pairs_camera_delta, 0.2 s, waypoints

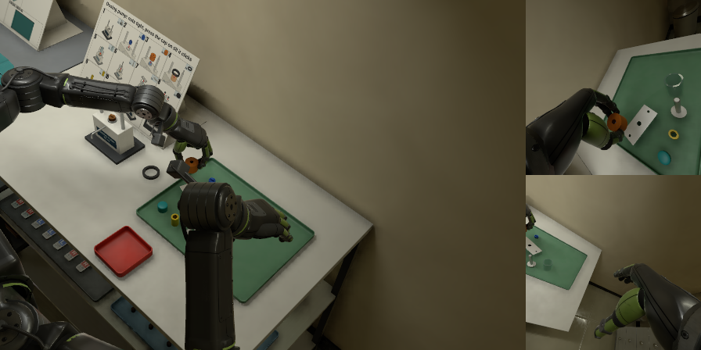R -28 120 960, -11 67 74, 75 -42 50, 96, tips 15 -12 123, 21 106 124, 4 106 125, -13 107 122, -28 104 102. L -186 -32 1440, -12 67 73, -98 4 -20, 28, tips 15 -24 124, 24 -68 125, 6 -67 125, -10 -42 56, -22 -42 50. Base. Camera 2017, 11 -67 -74

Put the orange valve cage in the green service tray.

R: position x=+0 y=+1 z=+1 | L: position x=+63 y=+83 z=+7 rotation rx=+0.3 ry=-0.2 rz=-0.5 grip=-14 thumb thumb_x=+1 thumb_y=-11 thumb_z=-3 index index_x=-1 index_y=+6 index_z=-1 middle middle_x=+0 middle_y=+6 middle_z=-2 ring ring_x=+0 ring_y=+1 ring_z=+1 little little_x=+1 little_y=+1 little_z=+1 | base forward=+0 left=+0 turn_left=+0.0
